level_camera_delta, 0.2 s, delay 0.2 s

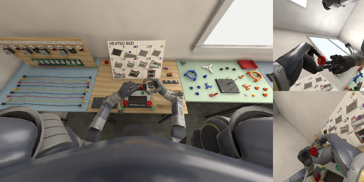R 63 509 294, -97 -15 -20, -15 -29 95, 52, tips 15 13 124, 24 80 125, 6 80 125, -10 40 66, -21 40 59. L 21 497 284, 88 5 47, -15 97 19, 23, tips 14 -17 124, 15 -66 125, 6 -44 65, -10 -42 58, -21 -41 53. Base. Head 0 63. Camera 685, 0 89 45, 100 0 0

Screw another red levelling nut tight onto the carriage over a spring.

R500500500500500500501t500500500i500500500m500500500r500500500l500500500 L502499499500500500485t500493499i501506498m500500500r500500499l500500500 E500500
